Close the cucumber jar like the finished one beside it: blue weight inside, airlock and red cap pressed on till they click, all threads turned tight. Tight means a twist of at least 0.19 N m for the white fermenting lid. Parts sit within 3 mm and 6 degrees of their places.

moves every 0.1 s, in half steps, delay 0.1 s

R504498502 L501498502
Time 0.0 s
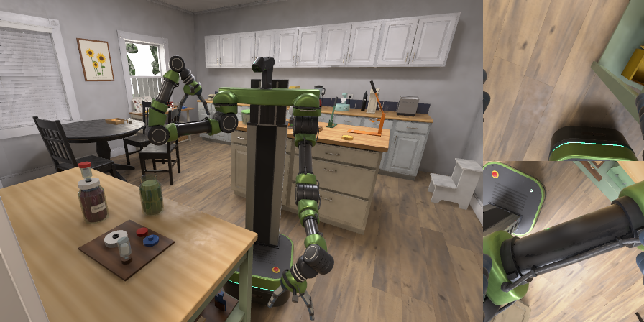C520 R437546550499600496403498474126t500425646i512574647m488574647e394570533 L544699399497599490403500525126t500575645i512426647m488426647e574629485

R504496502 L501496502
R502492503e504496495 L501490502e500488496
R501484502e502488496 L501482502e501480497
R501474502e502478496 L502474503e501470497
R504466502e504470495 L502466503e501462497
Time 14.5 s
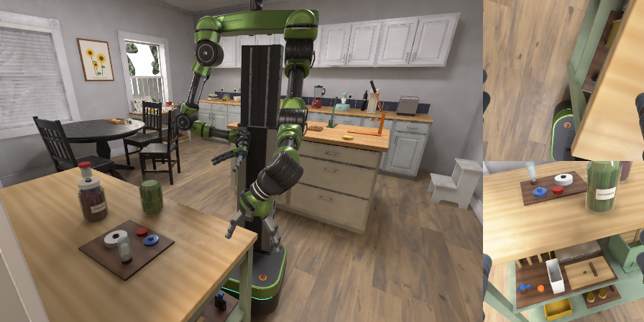C520 R474604511433537436431500572126t500425646i512574647m488574647e418563581 L499613384496599490407500537126t500575645i512426647m488426647e540542466

B548461457
B544464461
B538469466
B530476473
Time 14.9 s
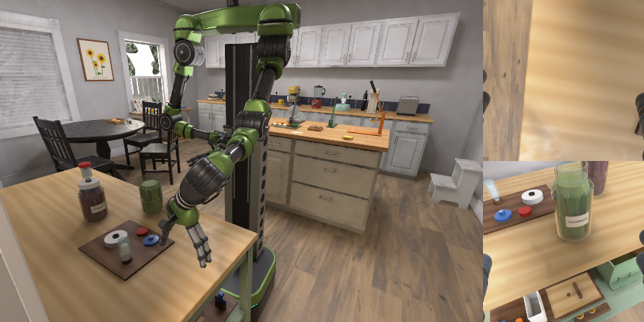C520 R444604504426538445440500580126t500425646i512574647m488574647e397563580 L453613375495599491412500548126t500575645i512426647m488426647e504543451

B521483481
B511491490
hold
hold
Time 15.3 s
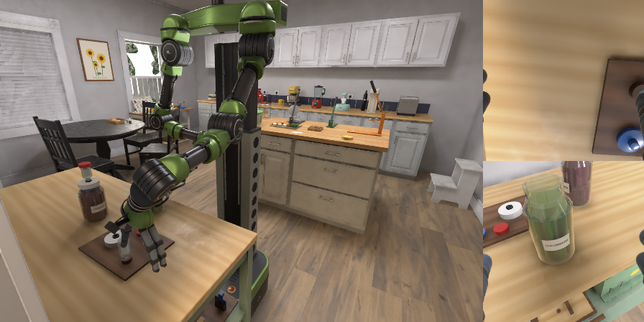C520 R428604502423538449445500584126t500425646i512574647m488574647e387563580 L429613373495600491415501553126t500575645i512426647m488426647e486543446

hold
hold
hold
hold
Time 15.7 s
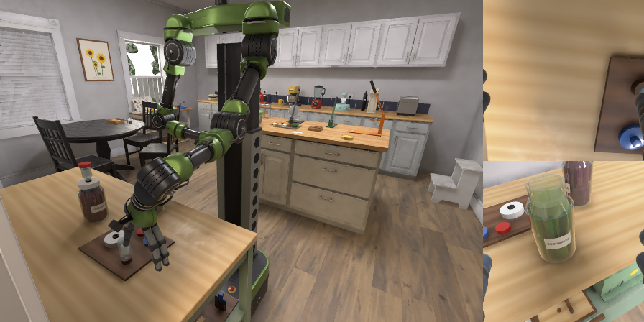C520 R430603502422537449445500584126t500425646i512574647m488574647e387563581 L432612374494599491415500553126t500575645i512426647m488426647e486542446

hold
hold
hold
hold
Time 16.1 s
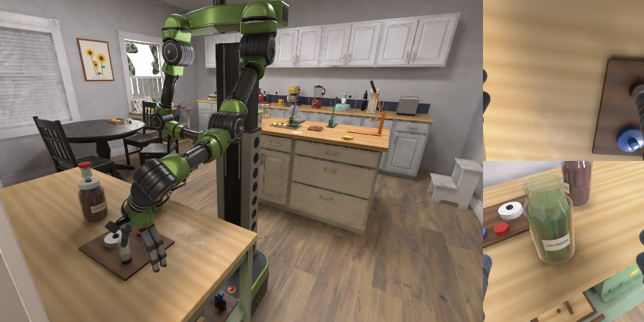C520 R429604502422538449445500584126t500425646i512574647m488574647e387563581 L430613373495599491415500553126t500575645i512426647m488426647e486542446

hold
hold
R497504499 L498502511498500501500t500495500i500505500m500505500
R496508498498498501500 L496502524497502502500t500488500i500512500m500512500
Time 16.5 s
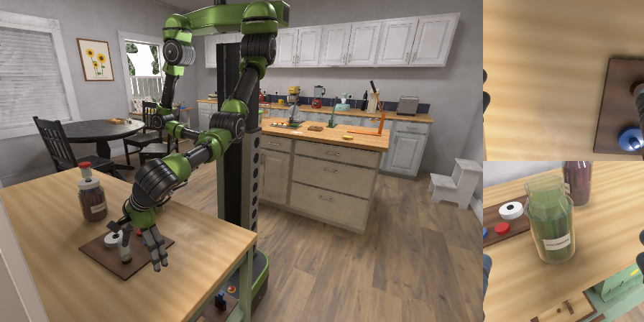C520 R429604502422537449445500584126t500425646i512574647m488574647e387563581 L431612373495599491415500553126t500575645i512426647m488426647e486542446

R493512497498498504500 L495506537495502503500t500488500i500512500m500512500
R493514497498496504500 L494504542493504504500t500489500i500511500m500511500
R492516495498498504500 L491508546493504504500t500489500i500511500m500511500
R490518495498496504500 L490508547494504506500t500489500i500511500m500511500
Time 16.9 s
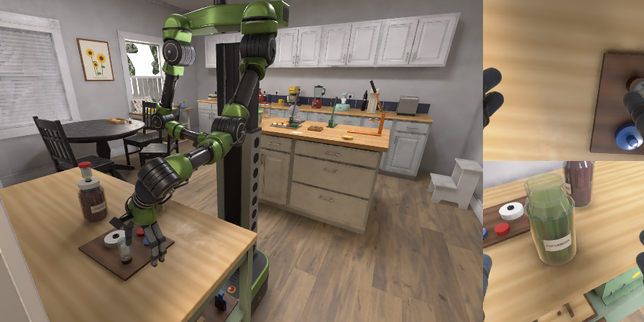C520 R428605501422536448444500583126t500425646i512574647m488574647e387563582 L430613378493599489416500554106t500562646i512439647m488439647e487548452

R490520492496496505500 L490510547494504506500t500489500i500511500m500511500
R488520493496496505500 L491508546494504506500t500489500i500511500m500511500
R490520492496496505500 L492508548493504504500t500489500i500511500m500511500
R488520493 L492508548493504504500t500489500i500511500m500511500
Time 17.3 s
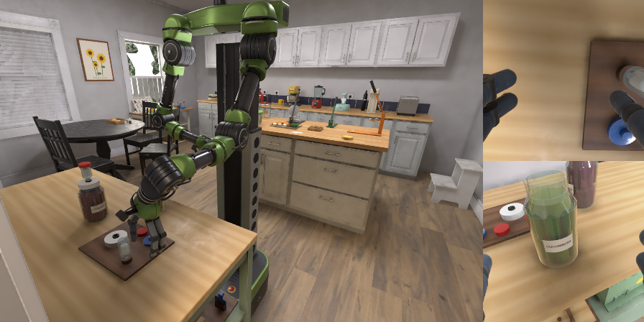C520 R426609500423533446442500582126t500425646i512574647m488574647e388563583 L428615386489598485417499556079t500549646i512452647m488452647e490554460

R488520493496496505500 L492510548493504504500t500489500i500512500m500512500
R488520493 L492508548494504506500t500488500i500512500m500512500
R490520492496496505500 L490508547494504506500t500488500i500512500m500512500
R489520490496496505500 L490508547494504506500t500487500i500513500m500513500
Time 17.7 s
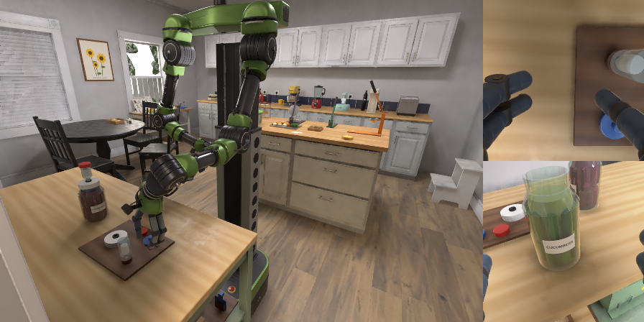C520 R424612498423530444441500581126t500425646i512574647m488574647e388563584 L426617394486597482419500558052t500535646i512466647m488466647e492559468

R489522490496496505500 L491510546493504504500t500497499i500502499m500502499
R487520491496496505500 L492510548493504504500t500490497i500508498m500508498
R488522493 L492508548492504505500t500496500i500504500m500504500
R488520493498496504500 L491508546
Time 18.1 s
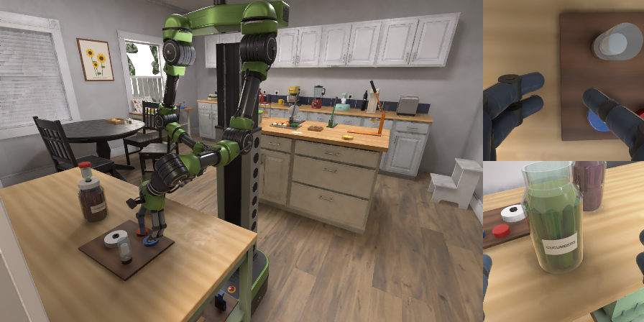C520 R422616496423526441439500579126t500425646i512574647m488574647e390563586 L424619401483596478420500560032t500525645i512475646m488475646e495563476

R490520492496496505500 L491508549494504506500t500500501i500500501m500500501
R490520492496496505500 L491510546494504506500t500489496i500509497m500509497
R490520492496496505500 L491510546493504507500t500499500i500502500m500502500
R491518494 L491510546493504504500t500494498i500505499m500505499
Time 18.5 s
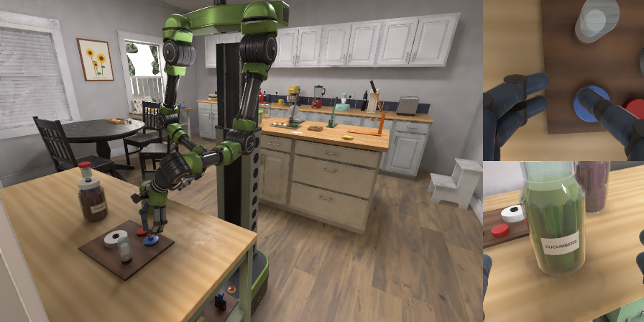C520 R420620494424523439438500578126t500425646i512574647m488574647e392563587 L422620409480595475422499562022t500519645i512480646m488480646e498566483

R491516494497498502500 L492508548493504504500t500504502i500498501m500498501
R492514495497498502500 L491508546493504504500t500503501
R494512494498498504500 L491508546494502506500
R495512496498498504500 L493508540494502506500
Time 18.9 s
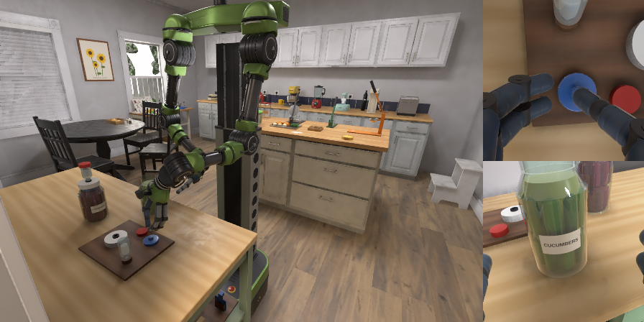C520 R418623493424520438437500577126t500425646i512574647m488574647e394564588 L421622417477593472423500564019t500518645i512482646m488482646e501568489

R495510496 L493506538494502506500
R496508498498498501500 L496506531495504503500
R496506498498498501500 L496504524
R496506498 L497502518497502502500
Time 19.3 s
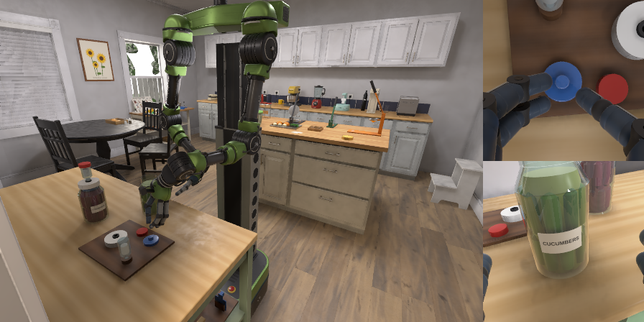C520 R417625492425518437436500577126t500425646i512574647m488574647e396564588 L419623424473591469424500565021t500520645i512482646m488482646e504569494

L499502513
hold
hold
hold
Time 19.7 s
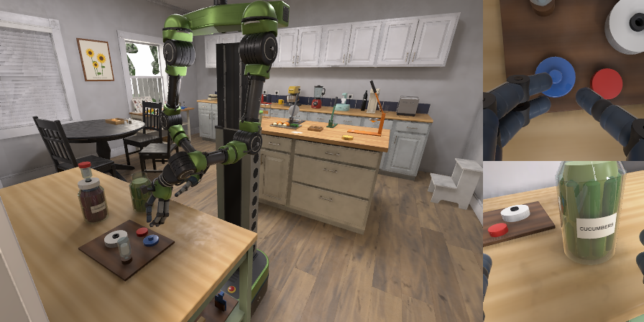C520 R416626492425518436435500576126t500425646i512574647m488574647e397564588 L418624426472590468424500566021t500520645i512482646m488482646e505570496

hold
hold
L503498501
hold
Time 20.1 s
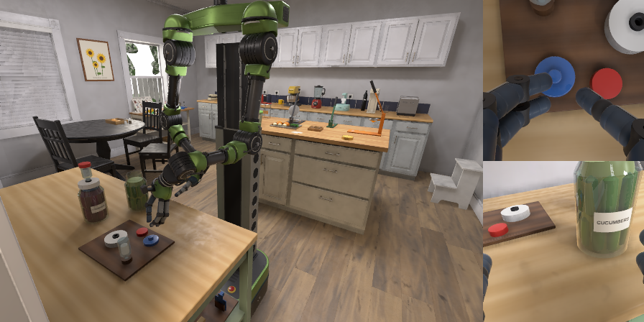C520 R416625492425518436435500576126t500425646i512574647m488574647e397564588 L418624426472590468424500566021t500520645i512482646m488482646e505570496

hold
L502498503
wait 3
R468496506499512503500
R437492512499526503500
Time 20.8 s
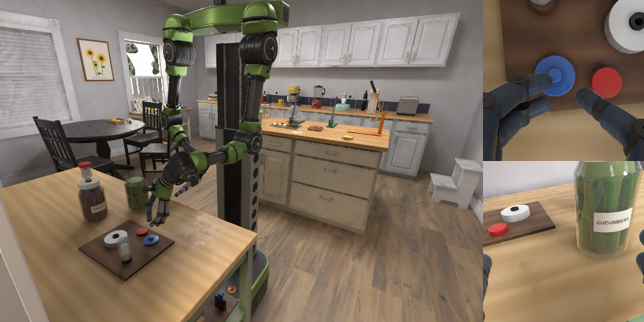C520 R416625492425518436435500576126t500425646i512574647m488574647e397564588 L419624426472590468424500566021t500520645i512482646m488482646e506570496

R420490516501532502500
R429490515500530500500
R454494510500520500500
hold
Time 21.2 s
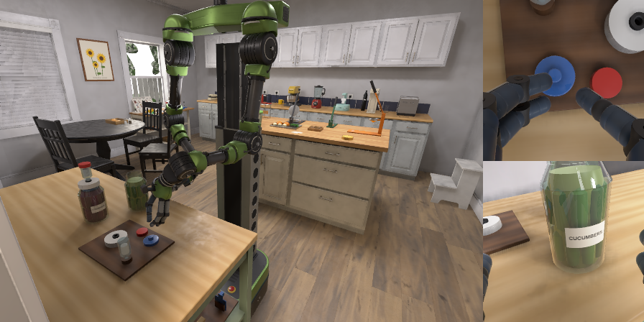C520 R404624494416517449448500585126t500425646i512574647m488574647e400564593 L419624426472590468424500566021t500520645i512482646m488482646e506570496

hold
hold
hold
R482502490 L498504494509500492500
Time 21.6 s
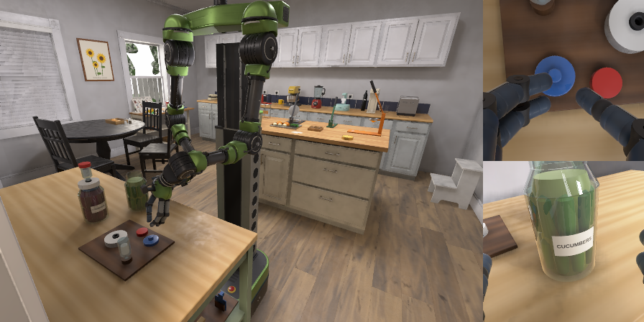C520 R402624494414517453452500588126t500425646i512574647m488574647e401564594 L419624426472591468424500566021t500520645i512482646m488482646e505570496

R463506479t500504500i500496500m500496500 L495510489520500483500
R446510471t500505500i500495500m500495500 L493516481528500477500
R442510468t500505500 L493520481530500473500
R444510472t500504500i500496500m500496500 L494520480532500472500
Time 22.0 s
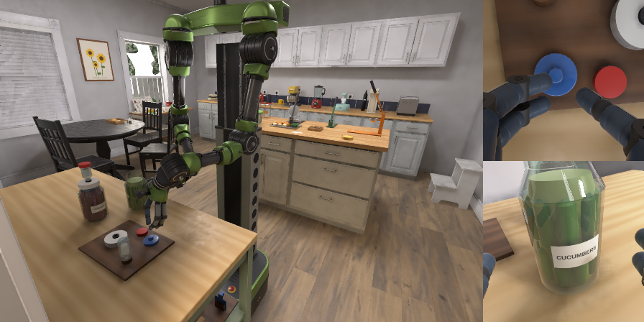C520 R395625491414517453452500588123t500429646i512569647m488569647e407564596 L418626424481596479425500566021t500520645i512482646m488482646e500568490

R449508473t500501500i500499500m500499500 L494518480532500472500
R453508475t500508502i500494501m500494501 L495520484527500476500
R454508477498500501500t500502500i500498500m500498500 L495526489521500482500
R458508479t500508501i500494501m500494501 L498532494
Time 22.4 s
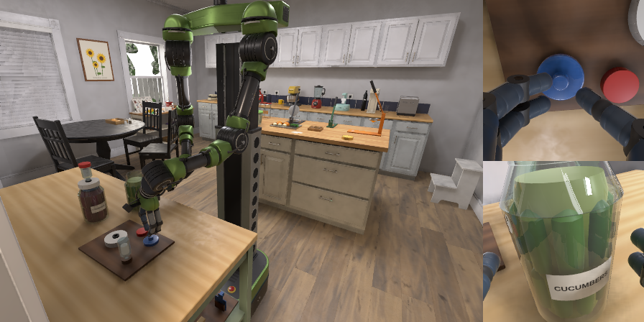C520 R386627485414517453452500588113t500435647i512565647m488565647e416565596 L417630421497600496425500566021t500520645i512482646m488482646e489562477

R466508484t500498499i500501499m500501499 L501536497507500496500
R479504490t500505501i500495501m500495501 L503526501502500499500
Rt500496499i500502499m500502499
Rt500497499
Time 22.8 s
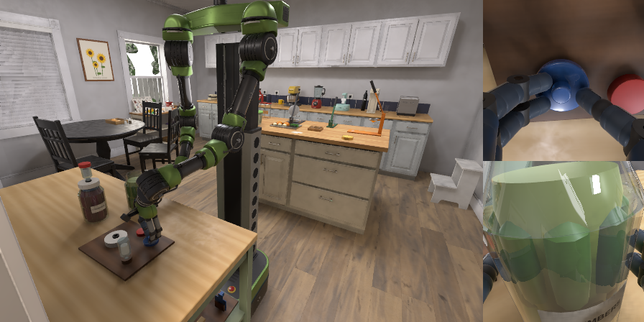C520 R380628482413517453452500588107t500438647i512562648m488562648e422566593 L417636421500600501425500566021t500520645i512482646m488482646e485559472

hold
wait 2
Lt500501501
R503496498
Li500499501
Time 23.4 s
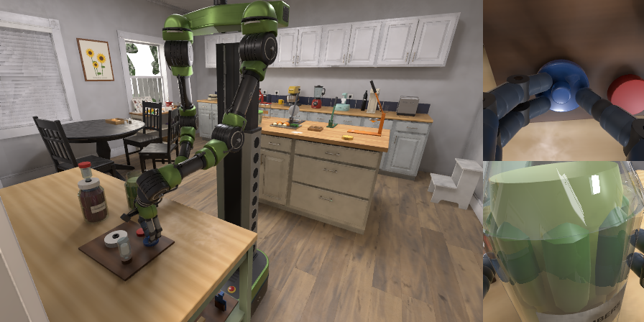C520 R380628482414517453452500588114t500434646i512565647m488565647e422566593 L417636421500600500425500566021t500519645i512482646m488482646e485559472

hold
Lt500502500
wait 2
Rt500505500i500495500m500495500 Li500499500
L501500502
Ri500495500m500495500
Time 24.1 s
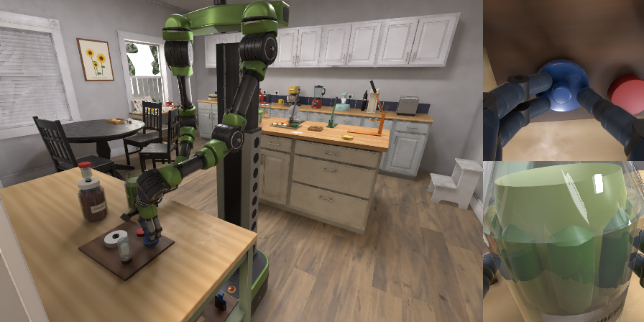C520 R380628482414517453452500588112t500435646i512564647m488564647e422566593 L417636421500600500425500566022t500521645i512481647m488482646e485559472

Rt500504500i500495500m500495500
Rt500504500i500495500m500495500
Rt500504500i500495500m500495500
Rt500504500i500495500m500495500
Rt500504500i500495500m500495500 Lt500500501
Rt500504500i500495500m500499500
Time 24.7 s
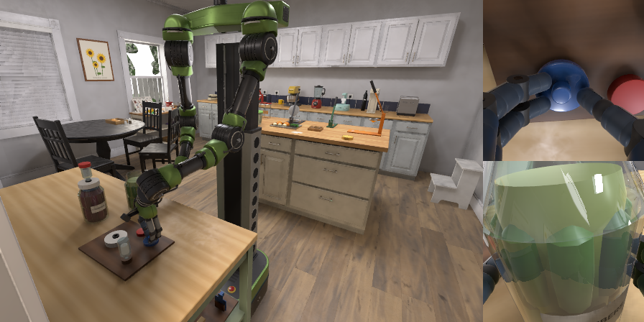C520 R380628482414517453452500588095t500443646i512554646m488555646e422566593 L417636421500600500425500566022t500521645i512481646m488482646e485559472

Rt500504500i500500501
Rt500504500i500501500
Rt500504500
Rt500505500
Rt500505500
Rt500500499
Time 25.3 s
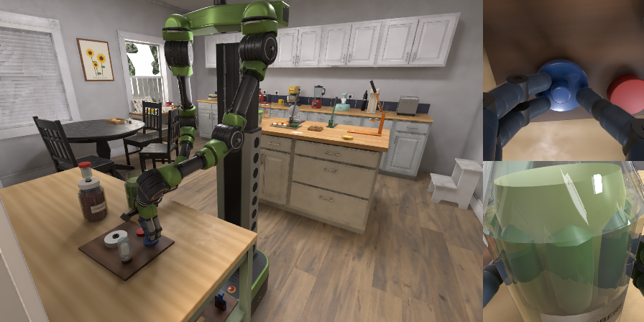C520 R380628482414517453452500588087t500451646i512554646m488555646e422566593 L417636421500600501425499566022t500520646i512481647m488482646e485559472

Rt500503500i500495501m500495501
Rt500508500i500492501m500491501
Rt500512500i500490501m500489501 Lt500500499
Lt500494499i500505500m500504500
Rt500512499i500491500m500489500 Lt500494500
Li500505500m500504500
Rt500512500 Lt500495500i500505500m500504500
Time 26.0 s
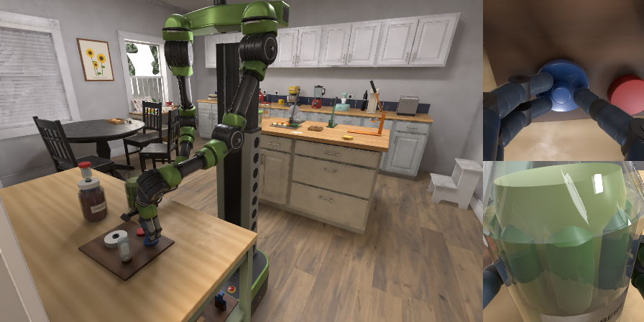C520 R380628482413517453452500588084t500452645i512552647m488553647e422566593 L417636421500600500425500566015t500516645i512483647m488484646e485559472

Lt500495500i500505500m500504500
Lt500497500i500505500m500504500
Lt500497499i500502499m500501500
Lt500493497i500505498m500504498
Lt500489495i500507497m500507497
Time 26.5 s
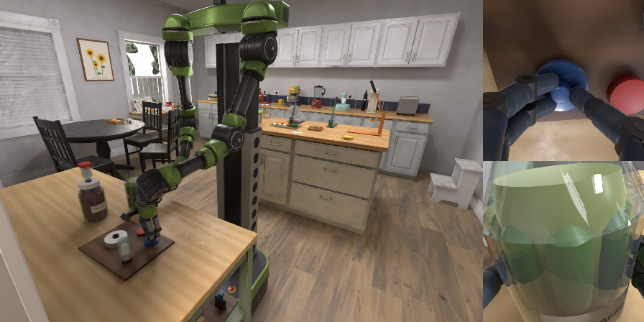C520 R380628482413517453452500588084t500452645i512552647m488553647e422566593 L416636421500600501425500566009t500513646i512487647m488487647e485559472

Li500508497
L503488501t500489495i500509496m500508497
L503466501
L499438503498500501500t500490496
L496414509495502503500i500508497
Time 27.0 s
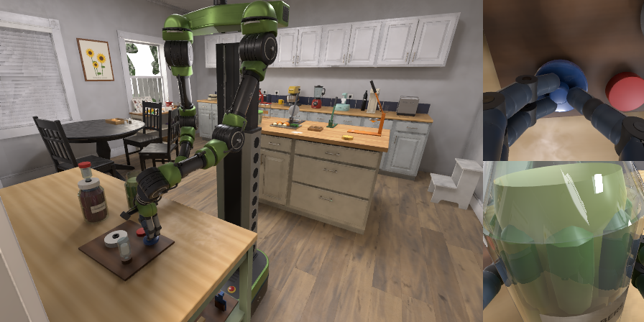C520 R380628482414517453452500588084t500452645i512552647m488553647e422566593 L417633421500600500425500566007t500511645i512488646m488487646e485559473

L489398524490506511500
L483390540483510518500
L475388554479514523500
L473388562476516525500
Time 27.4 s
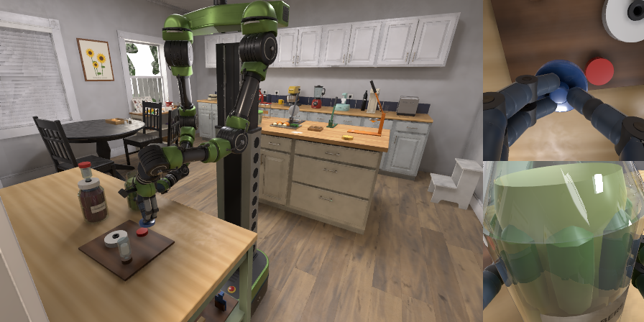C520 R380628482414517453452500588084t500452645i512552647m488553646e422566593 L414615425493600493427499568007t500511645i512488646m488487646e489563478

L469390567477518524500
L464396573481518522500
L456408580486518516500
L449424592493518507500
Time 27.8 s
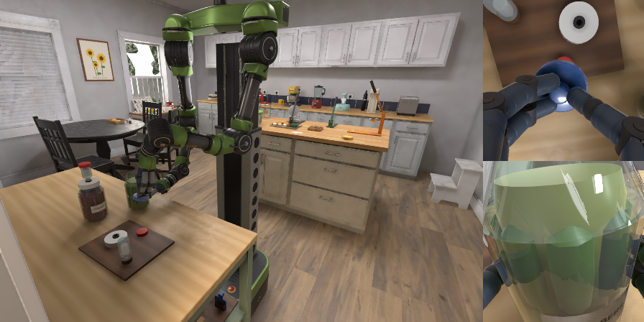C520 R380628482414517453452500588084t500452645i512552647m488553647e422566593 L408597436478596482435499576007t500511645i512488646m488487646e494566487

L445444599499516498500
L439460605505516490500
L435476610511516484500
L433486611514516477500
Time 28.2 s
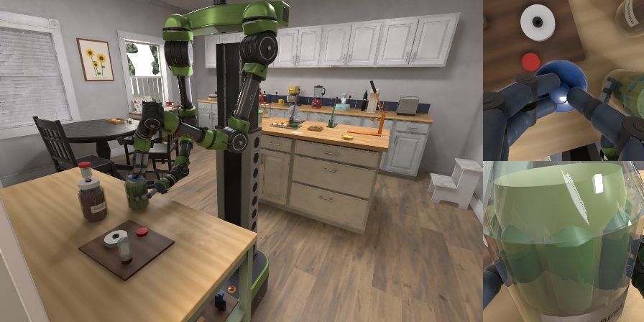C520 R380628482414517453452500588084t500452645i512552647m488553647e422566593 L398587453478596483443501582007t500511645i512488646m488487646e490566490

L432494612517514475500
L433496611519514474500
L440498603517512475500
L449496587515510479500
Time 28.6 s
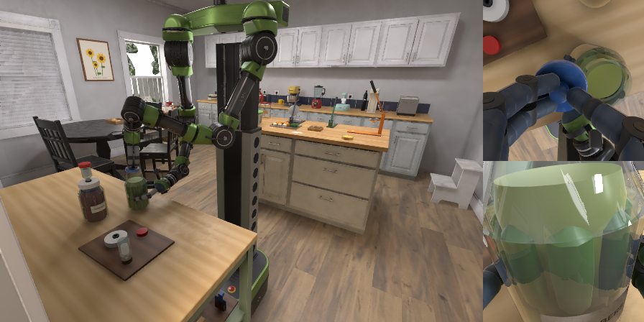C520 R380628482414517453452500588084t500452645i512552647m488553646e422566593 L386587473492600494450501587007t500511645i512488646m488487646e476561490

L466496562510508486500
L484496534
L497498514503502498500
hold
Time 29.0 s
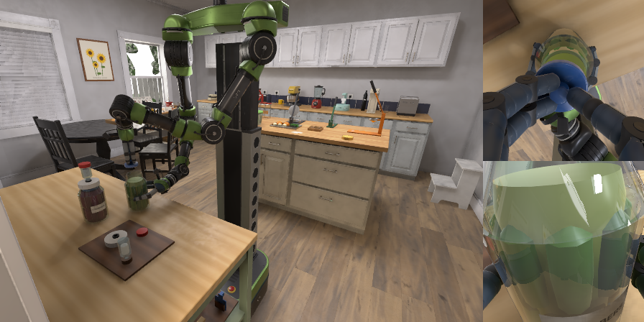C520 R380628482414517453452500588083t500452645i512552647m488553646e422566593 L380586483500600500454500589007t500511645i512488646m488487646e467556492

hold
hold
L505524504498500501500
L508548509497500499500
L508558509497500499500
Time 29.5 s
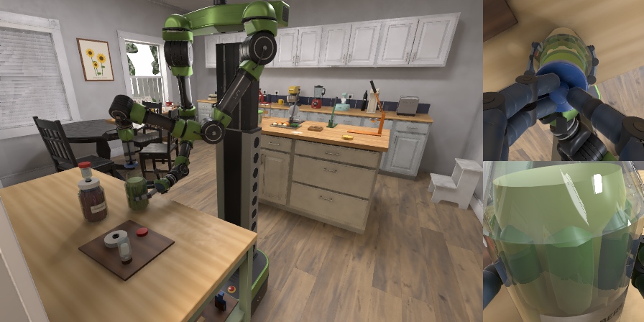C520 R380628482414517453452500588083t500452645i512552647m488553646e422566593 L380587483500600500454500589007t500511645i512488646m488487646e467556492

L507548507
L505540504498500501500
L504536502
L503536501
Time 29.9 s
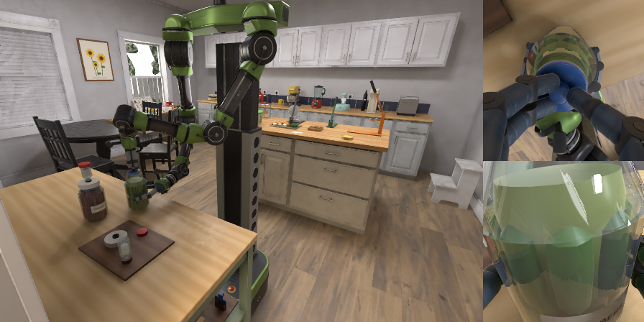C520 R380628482414517453452500588083t500452645i512552647m488553646e422566593 L380596484501600499454501589007t500511645i512488646m488487646e469558493

L503532501
L504522500
Lt500493498i500506498m500507498
L503502501t500498499i500502499m500502499
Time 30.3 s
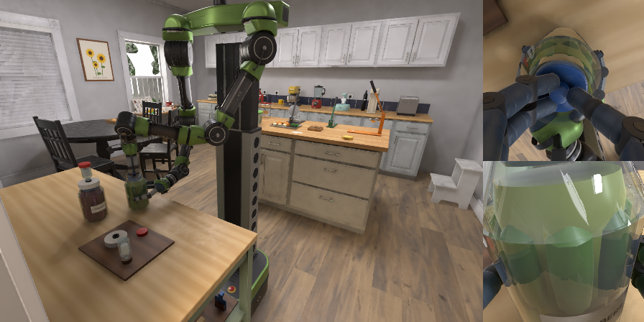C520 R380628482414517453452500588083t500452645i512552647m488553646e422566593 L380602484501600499454502589007t500511645i512488646m488487646e470558493

Lt500501500i500499500m500499500
Lt500502500i500498500m500497500
Lt500503500i500497500m500496500
Lt500505500i500495500m500495500
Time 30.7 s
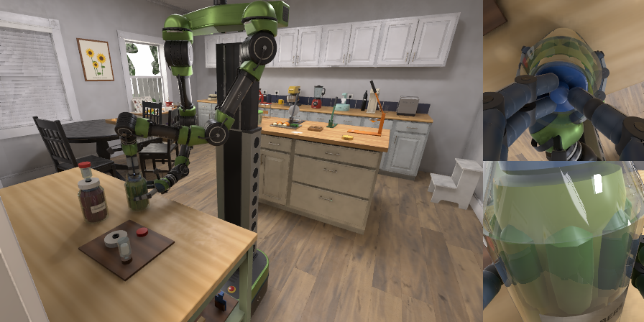C520 R380628482414517453452500588083t500452645i512552647m488553646e422566593 L380603484501600499454501589009t500512645i512487646m488486646e470558493

Lt500508500i500494500m500494500
Lt500509501i500493501m500493501
Lt500510502i500493501m500493501
Lt500511503m500492502
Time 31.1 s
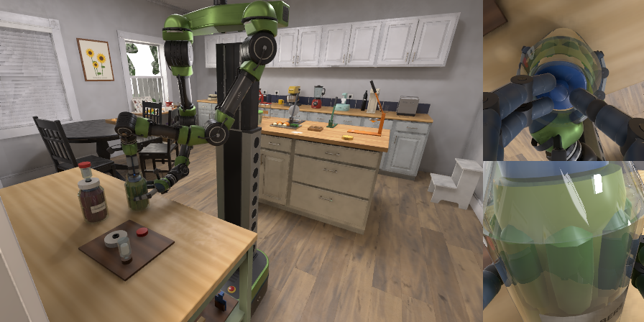C520 R380628482414517453452500588084t500452645i512552647m488553646e422566593 L380602484501600499454502589013t500514643i512485646m488484645e470558493

Lt500511503i500493502m500492502
Lt500512503i500493502m500492502
Lt500513503i500492502m500491502
Lt500514503i500492502
Lt500514504m500491503
Lt500515504i500491502m500490503
Rt500515499i500488500m500487500 L503500501t500521503i500486502m500485502
Rt500526496i500480499m500478499 L503468501t500531501i500475501m500474501
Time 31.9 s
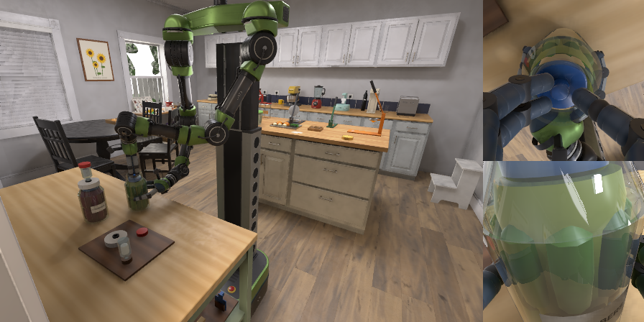C520 R380628482414517453452500588083t500452645i512552647m488553646e422566593 L380602484501600498454502589016t500516644i512483646m488483646e470558493

Rt500534493i500474498m500472498 L503438498498498501500t500543499i500464499m500462499
Ri500473498 L504430476494490506500t500554495i500455497m500453497
Rt500534494i500472498m500470498 L508448452489480512500t500529497i500472497m500473497
L511474429483470518500t500501500i500494500m500496500
